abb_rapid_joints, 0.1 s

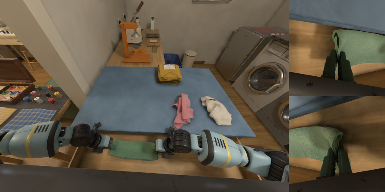R joints 64 38 -81 118 50 -62 77, 324 -52 721, 0 43 -90, -1 -90 -43, 8. L joints 80 61 -100 121 65 -42 62, 328 190 721, 1 -44 -90, 0 -90 44, 7. Torso joints 426. Base. Head 3 48. Camera 182 4 1333, 67 3 -74, 5 -100 0
T_ROB_R: MoveAbsJ [63.7,38.4,-81.3,118.2,50.0,-62.4,76.6], vmax, fine, tool0;
T_ROB_R: g_MoveTo 8.0;
T_ROB_L: MoveAbsJ [79.7,61.2,-99.7,120.8,64.9,-42.3,62.0], vmax, fine, tool0;
T_ROB_L: g_MoveTo 7.3;
Set_torso [425.6];
Set_base [0.0,0.0,0.0];
Set_head [3.0,48.0];

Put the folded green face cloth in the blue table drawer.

T_ROB_R: MoveAbsJ [63.0,38.3,-81.5,116.9,49.5,-61.1,75.7], vmax, fine, tool0;
T_ROB_R: g_MoveTo 4.7;
T_ROB_L: MoveAbsJ [78.8,60.7,-99.9,119.4,64.7,-41.4,61.3], vmax, fine, tool0;
T_ROB_L: g_MoveTo 6.8;
